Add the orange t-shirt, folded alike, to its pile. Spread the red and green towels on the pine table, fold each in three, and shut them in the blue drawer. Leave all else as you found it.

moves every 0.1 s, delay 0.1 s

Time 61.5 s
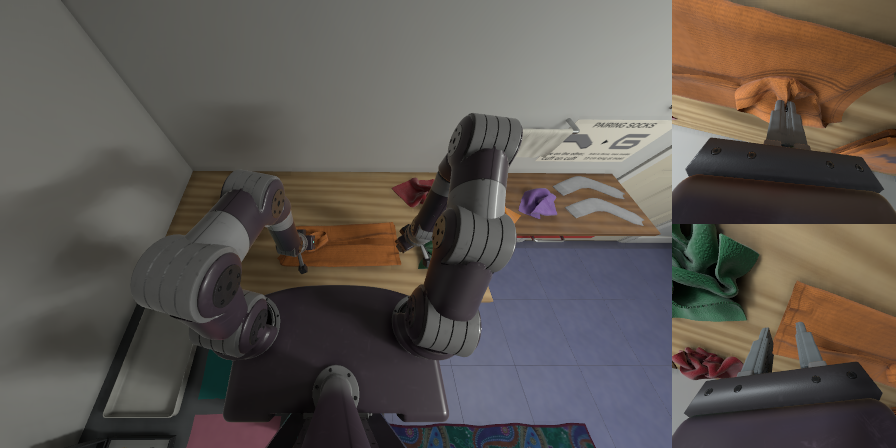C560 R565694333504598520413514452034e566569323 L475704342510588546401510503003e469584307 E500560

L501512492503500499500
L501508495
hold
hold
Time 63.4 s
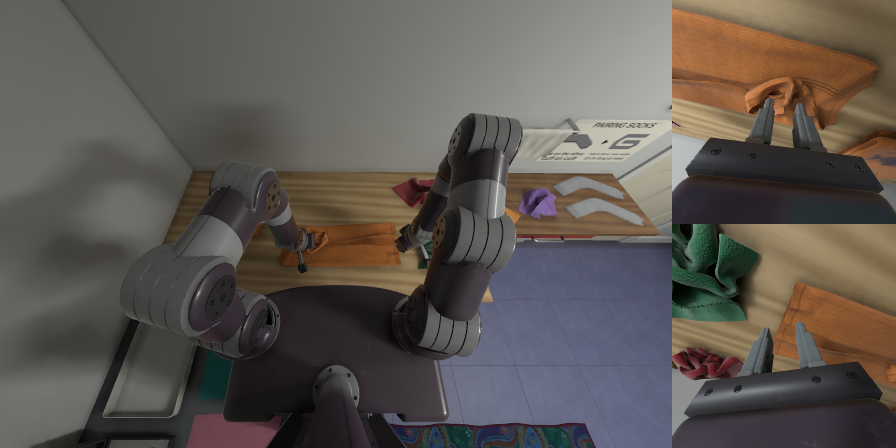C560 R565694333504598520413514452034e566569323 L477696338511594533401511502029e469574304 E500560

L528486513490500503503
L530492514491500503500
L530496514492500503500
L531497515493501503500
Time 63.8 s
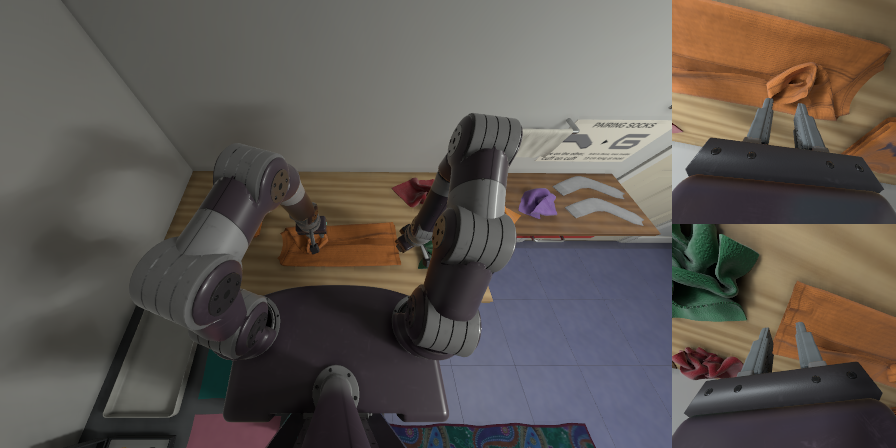C560 R565694333504598520413514452034e566569323 L486688344507598519400507501032e474568307 E500560

L532496518493500502500
L532497519493500502500
L530498519494500502503
L527500517495500501500
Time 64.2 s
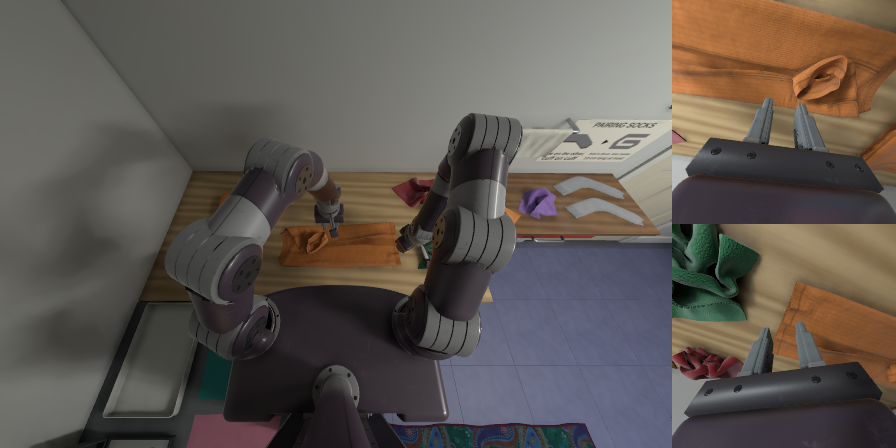C560 R565694332504598520413514452034e566569323 L499687351503600507400503500032e483572312 E500560

L523500514496500501500
L516500510497500501500
L511500506
L506501503
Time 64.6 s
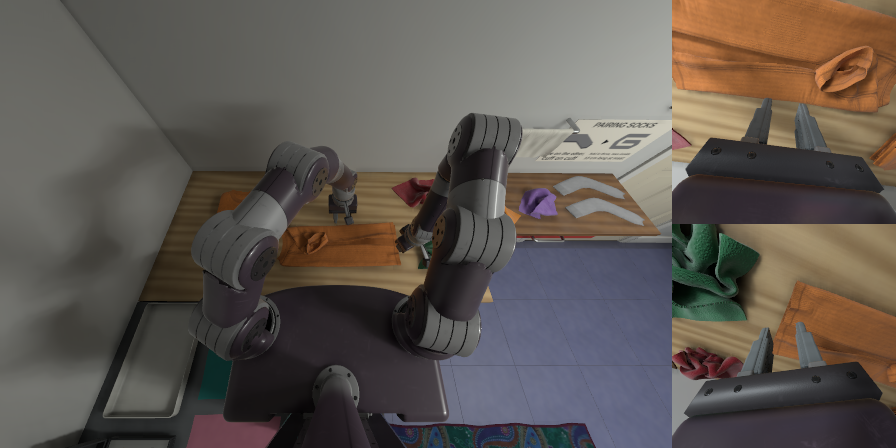C560 R565694332504598520413514452034e566569323 L509686358500600500400500500035e488578316 E500560

hold
hold
hold
hold
hold
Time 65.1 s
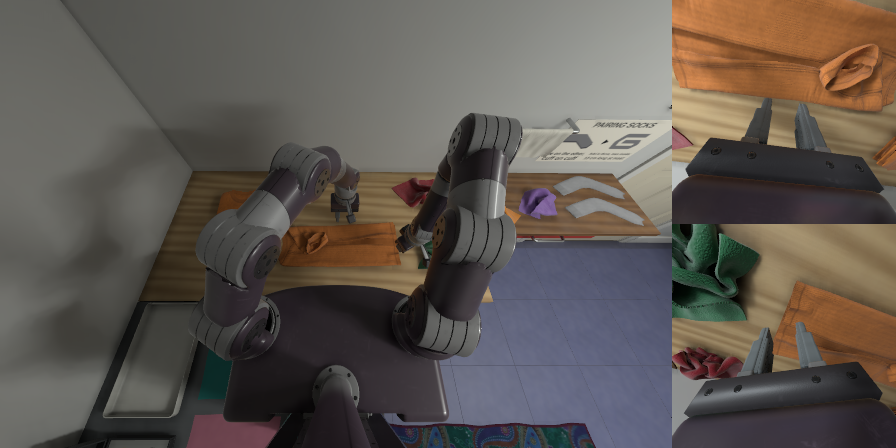C560 R565694332504598520413514452034e566569323 L510686359501600500400501500035e489579317 E500560

L500501500
hold
hold
L498501500
L483506503
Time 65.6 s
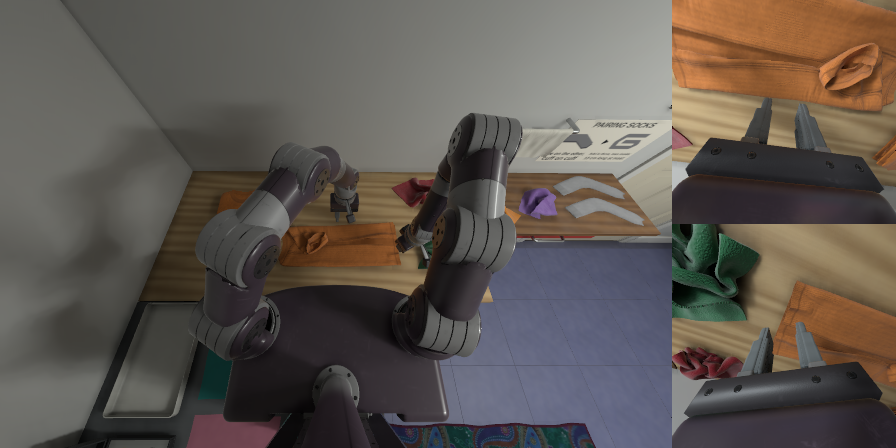C560 R565694332504598520413514452034e566569323 L510687359501600500400501500035e488579317 E500560

L466513506500500500497
L461517506
L464517505
L471518503
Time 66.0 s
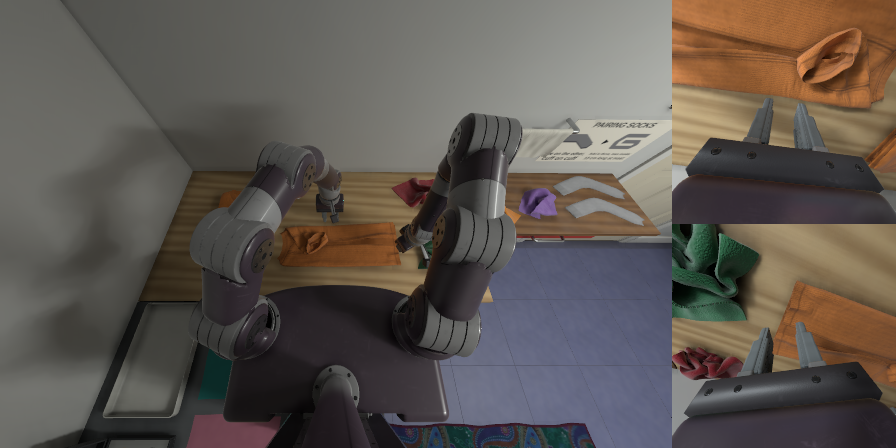C560 R565694332504598520413514452034e566569323 L496692362501600500400501500032e482580320 E500560

L478520502
L484523501
L487525499
L490524498
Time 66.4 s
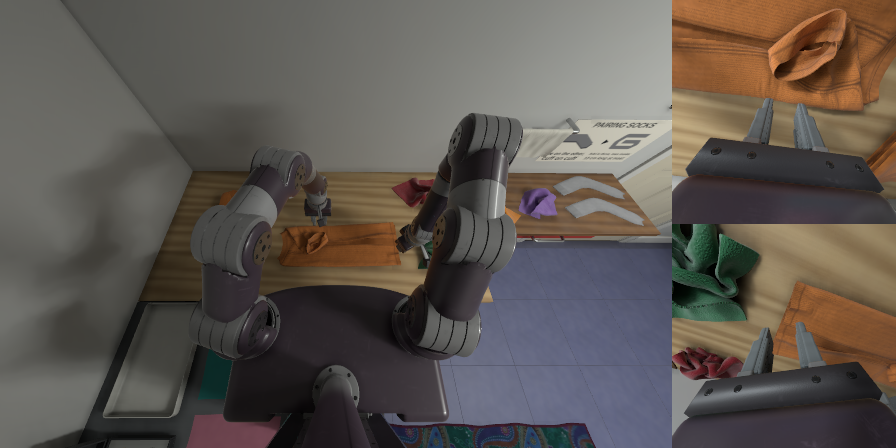C560 R565694332504598520413514452034e566569323 L486701363501600500400501500032e476586324 E500560

L493522495
L496515484503500499500
L498509474506500499500
L499505469509500498500
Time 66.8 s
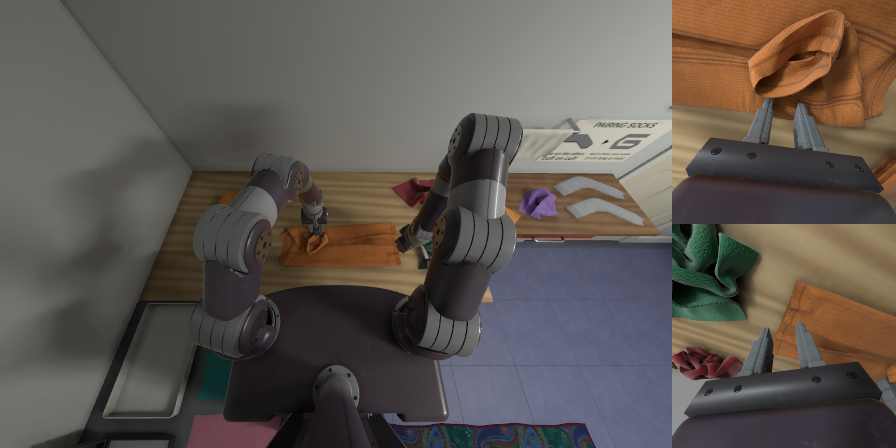C560 R565694332504598520413514452034e566569322 L482709358502600503400502500032e475591325 E500560

L501502470511501496500
L501500475511500497500
L500500477510499498500
L502500479508500498500
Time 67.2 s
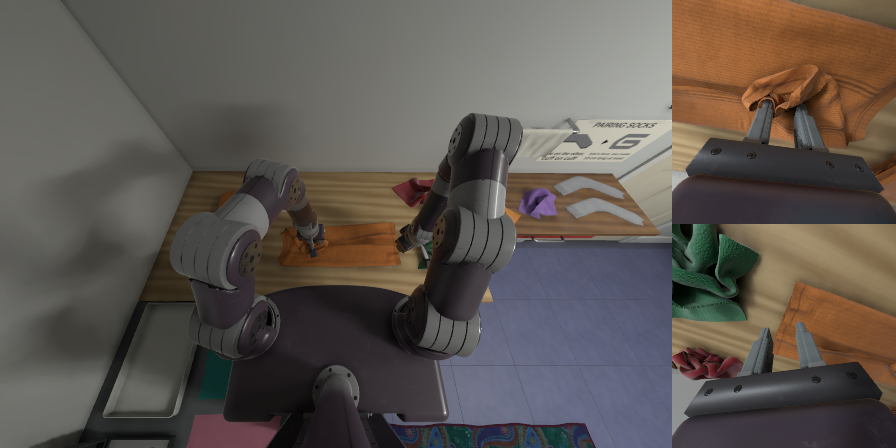C560 R565694332504598520413514452034e566569323 L481710346506598518400506501032e474587317 E500560

L502502477506500499500e487509457
Re491498500 L501502478505500499500e493501482
Re491498499 L501501481504500498500e494498490
Re491498498 L504500481505500498500e497498492
